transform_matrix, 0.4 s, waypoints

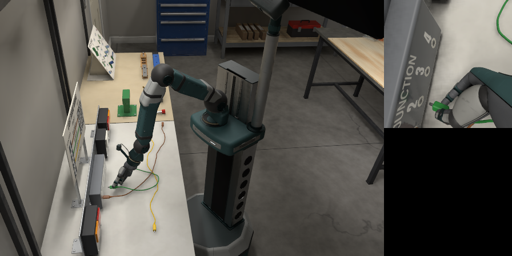R 589 -86 46, 86 23 -46, -32 -46 -83, 2, tips 16 34 124, 16 58 126, 7 45 63. Base. Camera 1075 1021 1256, -52 -61 -59, -78 63 4
matrix: 0.405 -0.317 0.858 0.589 -0.857 -0.460 0.234 -0.086 0.320 -0.830 -0.457 0.046; gripper: 0.002; thumb: 0.016 0.034 0.124; index: 0.016 0.058 0.126; middle: 0.007 0.045 0.063
base: 0.000 0.000 0.000

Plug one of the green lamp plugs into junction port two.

matrix: 0.402 -0.334 0.852 0.594 -0.863 -0.451 0.230 -0.089 0.308 -0.828 -0.470 0.047; gripper: 0.000; thumb: 0.018 0.043 0.122; index: 0.017 0.049 0.123
